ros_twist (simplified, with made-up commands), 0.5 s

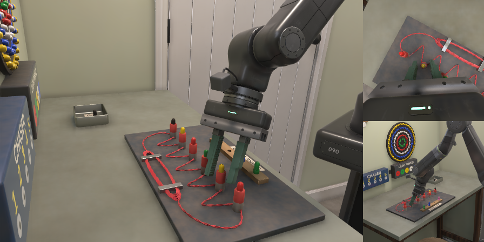R 605 -124 47, 42 8 -91, 20 -98 0, 32. Base. Camera 983 146 318, -66 -66 -36, -71 70 3

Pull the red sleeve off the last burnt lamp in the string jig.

twist: {linear: {x: -0.031, y: -0.014, z: 0.070}, angular: {x: 0.01, y: 0.00, z: -0.01}}
gripper: {position: 0.032}
cmd_vel: {linear: {x: 0.000, y: 0.000}, angular: {z: 0.000}}
